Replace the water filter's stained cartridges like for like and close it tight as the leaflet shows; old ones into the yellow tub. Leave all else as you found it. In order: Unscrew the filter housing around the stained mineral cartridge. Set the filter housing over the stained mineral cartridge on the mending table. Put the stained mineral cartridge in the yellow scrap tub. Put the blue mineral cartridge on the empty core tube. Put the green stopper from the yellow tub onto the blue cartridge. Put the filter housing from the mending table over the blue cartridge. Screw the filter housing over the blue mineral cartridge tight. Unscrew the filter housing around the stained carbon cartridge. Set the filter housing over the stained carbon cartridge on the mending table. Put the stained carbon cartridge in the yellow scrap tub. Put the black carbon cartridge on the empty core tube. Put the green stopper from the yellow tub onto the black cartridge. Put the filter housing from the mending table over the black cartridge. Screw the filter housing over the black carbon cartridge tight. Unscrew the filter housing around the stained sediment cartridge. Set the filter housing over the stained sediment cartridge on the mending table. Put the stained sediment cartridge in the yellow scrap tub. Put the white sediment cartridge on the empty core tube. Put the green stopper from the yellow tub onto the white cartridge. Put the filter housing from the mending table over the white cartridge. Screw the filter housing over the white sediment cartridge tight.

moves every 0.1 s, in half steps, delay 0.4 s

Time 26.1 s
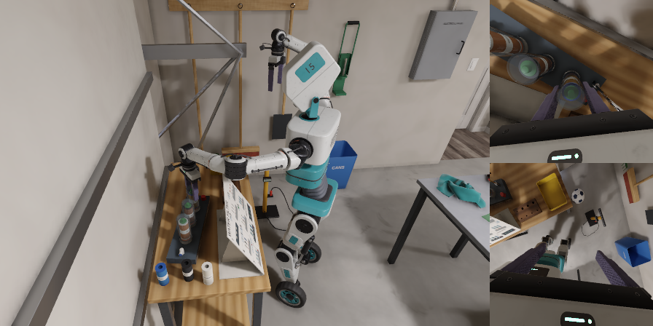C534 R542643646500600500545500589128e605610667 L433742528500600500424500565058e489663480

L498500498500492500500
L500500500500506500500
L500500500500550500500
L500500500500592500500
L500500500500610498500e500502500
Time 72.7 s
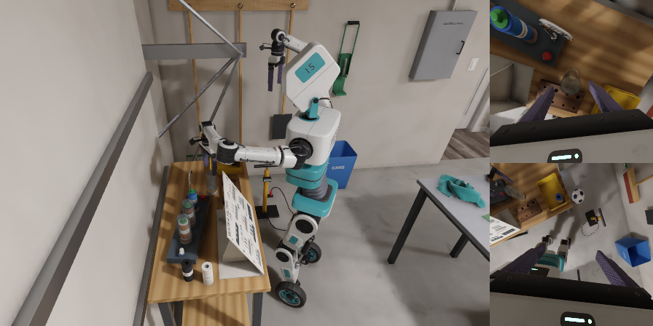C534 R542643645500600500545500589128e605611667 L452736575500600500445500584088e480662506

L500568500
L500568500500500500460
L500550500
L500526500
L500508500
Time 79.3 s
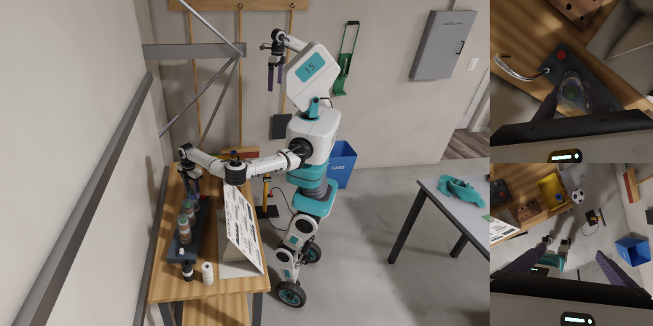C534 R542643646500600500545500589128e605610667 L433741528500600500561500421058e489669478

L498502500500528500500
hold
L498502500500492500500
L500500500500452500500
L500498500500410500500
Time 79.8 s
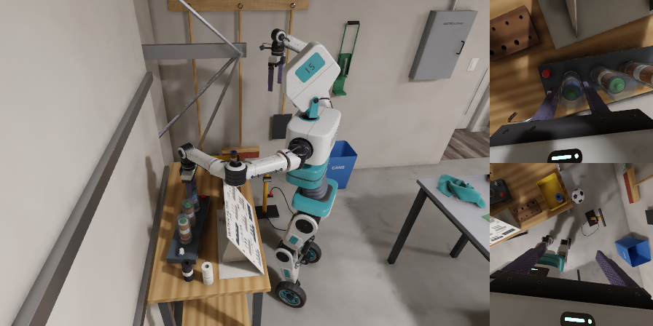C534 R542642646500600500545500589128e605610667 L433742528500600500490500401058e489669478

L500500500500390500500
L500500502500386500500e500492502
L500500502500384500500
L500498500500384500500
L500500500500386500500
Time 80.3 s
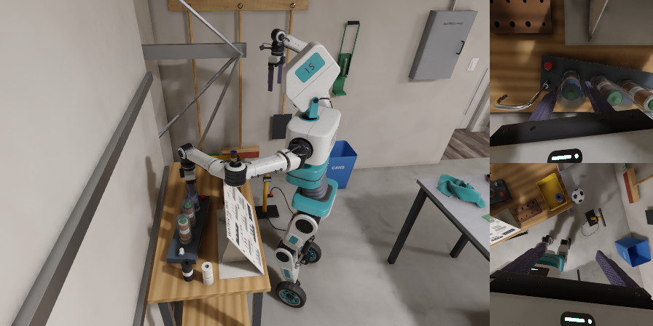C534 R542643646500600500545500589128e605610667 L433742528500600500545500411068e489670478

L500500500500386500500
L500500500500386500500e502494498
L500500500500386502500
L500500500500386502500
L500500500500386500500
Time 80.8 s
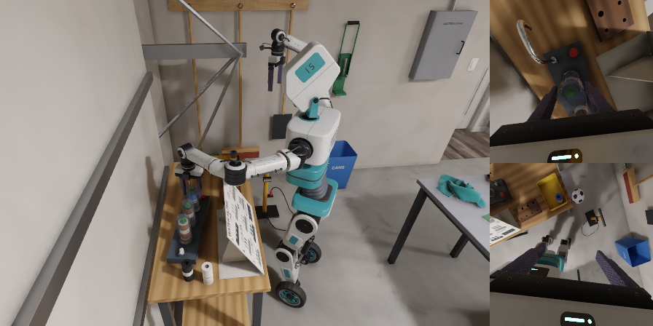C534 R542643645500600500545500589128e605610667 L433742528500600500600500498068e489669479

L500500500500386500500e500494502
L500500500500386500500
L500500500500386500500
L500500500500386500500
L500500500500386500500
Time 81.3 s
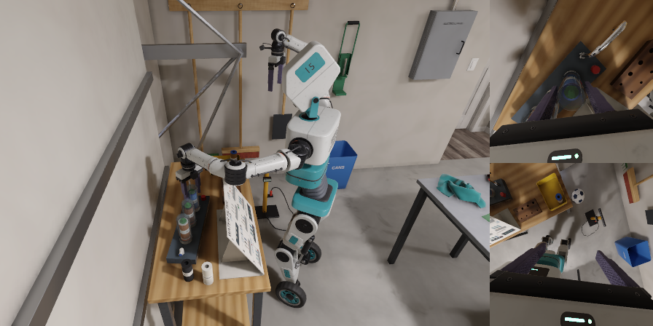C534 R542643646500600500545500589128e605610667 L433742528500600500548500588068e489668479

L500500500500386500500e500492502
L500500500500386500500
L500500500500386500500
L500500500500386500500
L500500500500392500479
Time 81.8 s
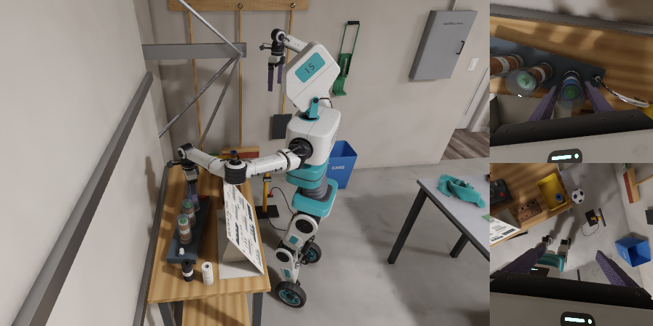C534 R542643645500600500545500589128e605610667 L433742528500600500445500583068e489667479

L500500500500424500500
L500500500500460500500
L500500500500484500500e497494504
hold
hold
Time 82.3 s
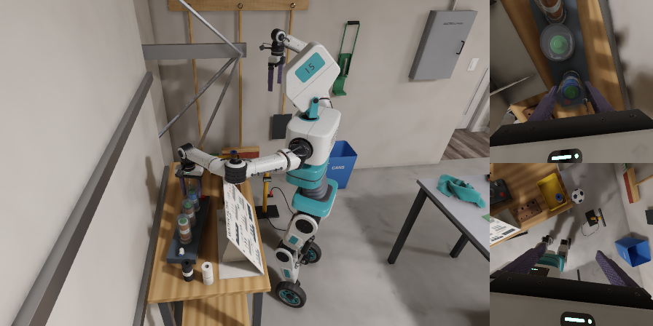C534 R542643646500600500545500589128e605610667 L433742528500600500400500502068e489667478

hold
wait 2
L500500500500548500500
L500502500500598500500
L500502500500614500500
L500502500500616500500e500496502
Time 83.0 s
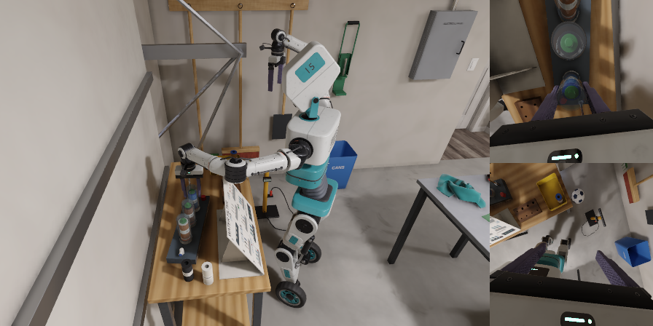C534 R542643646500600500545500589128e605610667 L433742528500600500400500495059e489666479

L500502500500616500500
L500502500500616500500
L500502500500616500500
L500502500500616500500
L500502500500616500500
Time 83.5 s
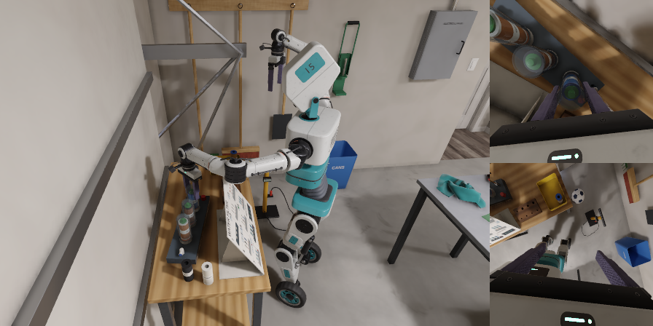C534 R542643646500600500545500589128e605611667 L433742528500600500444500583059e489666479

L500502500500616500500
L500502500500616500500e500498500
L500502500500616500500
L500502500500616500500
L500502498500616500500
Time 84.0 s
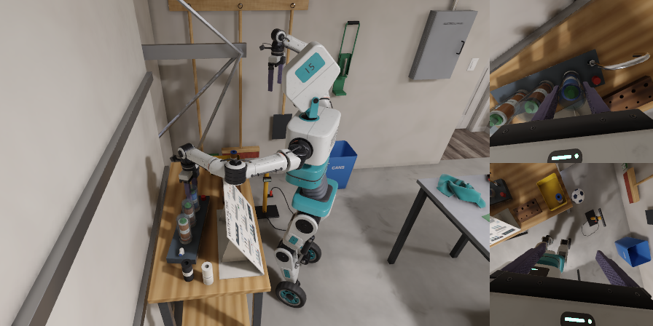C534 R542643646500600500545500589128e605611667 L433742528500600500548500588059e489668478

L500502498500616500500
L500502500500616500500e502498498
L500500500500616500500
L498500500500616500500
L498500500500616500500
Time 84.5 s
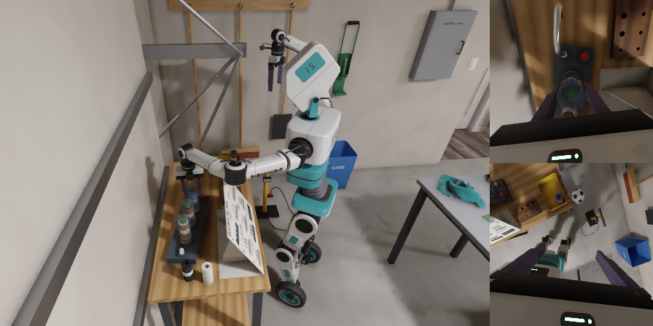C534 R542643646500600500545500589128e605610667 L433742528500600500600500497059e489669478

L500500500500616500500
L498500500500616500500e500500500
L498500500500608500510
L498500500500570500500
L498500500500528500500
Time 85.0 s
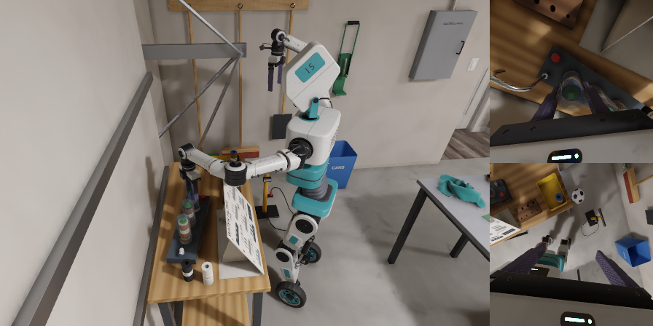C534 R542643646500600500545500589128e605610667 L433742528500600500542500409059e489670478

hold
L500500500500492500500
L502500500500452500500
L502500500500408500500e497494504
L500500500500388500500
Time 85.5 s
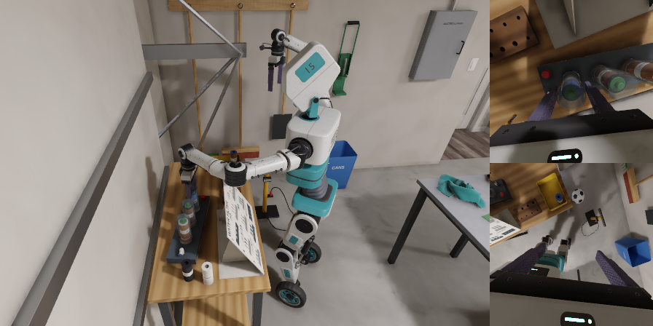C534 R542643646500600500545500589128e605610667 L433742528500600500489500401069e489670478

L500500500500386500500
L500502500500386500500
L500500500500386500500
L500500500500386500500e500492502
L500500500500386500500
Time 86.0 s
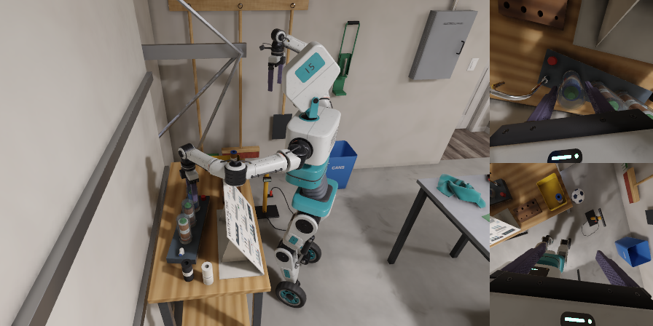C534 R542643646500600500545500589128e605611667 L433742528500600500563500423069e489669478

L500500500500386500500
L500500500500386500500
L500500500500386500500
L500500500500386502500e502492498
L500500500500386502500
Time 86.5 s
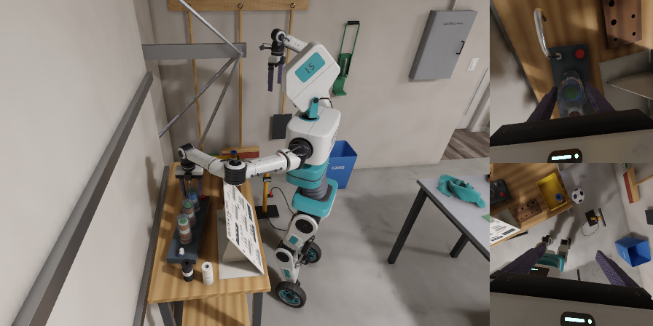C534 R542643646500600500545500589128e605610667 L433742528500600500598500520069e489668479

L500498500500386500500
L500500500500386500500
L500500500500386500500
L500500500500386500500e500492502
L500500500500384500500
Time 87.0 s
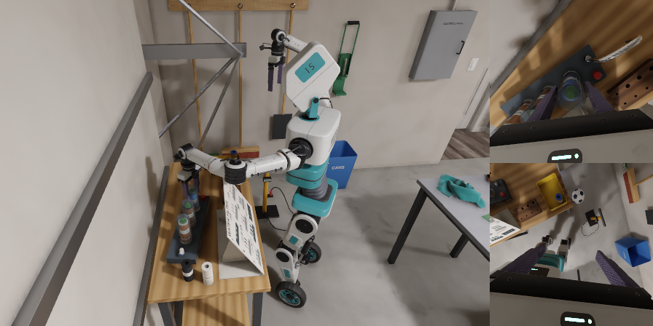C534 R542643646500600500545500589128e605610667 L433742528500600500528500596069e489668479

L500500500500386500500
L500502500500386500500
L500500500500386500500
L500500500498392500479
L500500500498424500500
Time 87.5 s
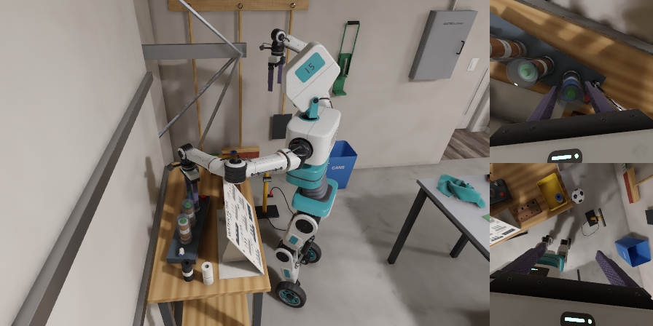C534 R542643646500600500545500589128e605610667 L433742528500600500428500570069e489667479

L500500500500460500500
L500500500500484500500e500492502
hold
hold
hold
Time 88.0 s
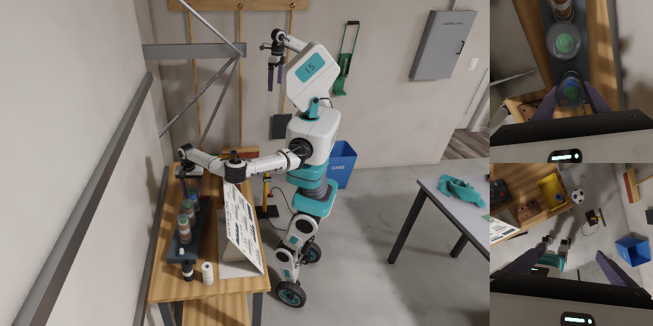C534 R542643646500600500545500589128e605610667 L433742528500600500400500497059e489667479

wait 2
L500500500500550500500
L500500500500598500500
L500500500502614500500
L500500500502616500500
L500500500500616500500e500500500
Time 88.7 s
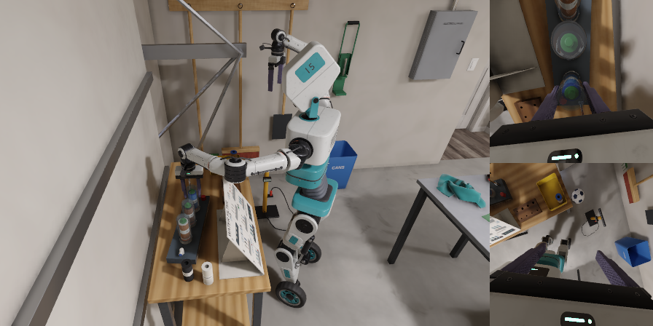C534 R542643646500600500545500589128e605610667 L433742528500600500400500510059e489666479

L500500500500616498500
L500500500500616498500
L500500500500616498500
L500500500500616498500
L500500500500616498500e497498504
